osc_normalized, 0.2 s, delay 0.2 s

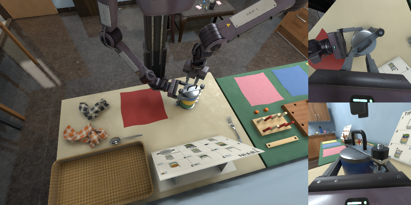R 329 104 120, 52 86 0, 86 -52 0, 95. L 334 90 228, 0 0 -100, 70 72 0, 33. Base. Camera 762 -223 844, -49 13 -86, 24 97 1

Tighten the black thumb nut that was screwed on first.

[0.000, 0.000, 0.000, 0.000, 0.000, 0.000, -0.65, -0.003, 0.056, 0.000, -0.003, 0.002, 0.553, 0.40, 0.000, 0.000, 0.000]
